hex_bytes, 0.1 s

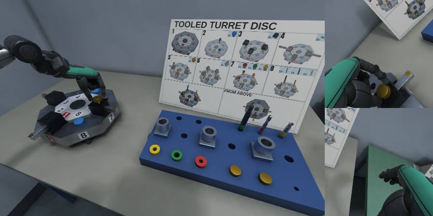R 472 77 85, -1 100 0, 67 0 74, 96, tips 15 -12 123, 21 106 124, 4 106 125, -13 107 122, -28 104 102. L -253 279 407, 0 100 1, -54 1 -84, 5, tips 0 -32 125, 32 -59 126, 6 -45 69, -10 -42 62, -21 -40 57. Base. Head 17 32. Camera 383, -3 65 76, 100 5 0

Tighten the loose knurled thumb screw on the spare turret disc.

800800800800800800000800800800800800800800800800800800800800800800800800800800800800E1583882A8017CD7D97FF800800800800800800800800800800800800800800
